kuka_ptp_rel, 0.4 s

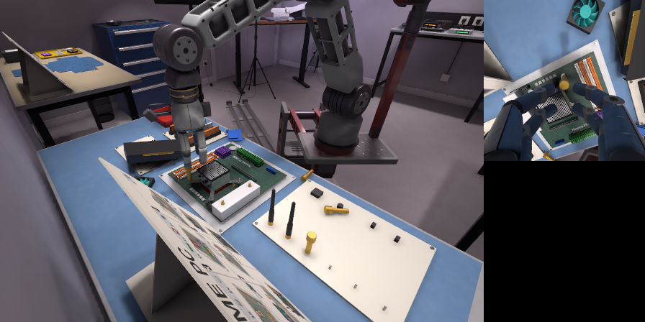R joints 55 29 84 0 66 105, 665 -495 97, 1 0 -100, -94 -33 0, 26, tips 18 -21 146, 18 21 147, -18 20 146, -18 -20 146. Torso joints 260. Base. Camera 1159 -365 439, -81 -1 -59, -1 100 -1

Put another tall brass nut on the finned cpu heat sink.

PTP_REL {A1 -4.77, A2 -4.88, A3 6.40, A4 1.10, A5 -0.43, A6 7.96}
GRIP(28.3)
SET_thumb({thumb_x -0.3, thumb_y -0.9, thumb_z -0.1})
SET_middle({middle_x 0.0, middle_y 1.1, middle_z 0.8})
SET_ring({ring_x 0.0, ring_y -1.7, ring_z 0.6})
